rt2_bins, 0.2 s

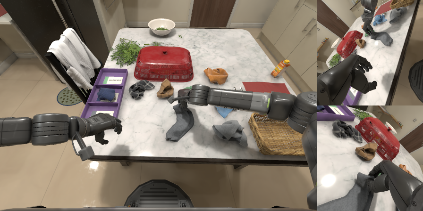R 515 -117 58, 0 0 -100, 98 18 0, 0, tips 14 43 122, 18 59 126, 4 56 125, -12 51 122, -28 53 109. L 302 179 146, 0 0 -100, -77 64 0, 40, tips 15 -19 124, 21 -74 125, 4 -74 125, -13 -75 121, -28 -77 110. Base. Head 0 52. Camera 77 1 644, 60 0 -80, 0 -100 0

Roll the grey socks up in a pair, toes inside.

0 132 129 124 128 128 128 255 128 128 128 128 128 128 128 128 128 128 128 128 128 128 128 128 128 128 128 128 128 150 128 128 128 128 128 128 128 128 128 128 128 128 128 128 128 128 128 128 128 128
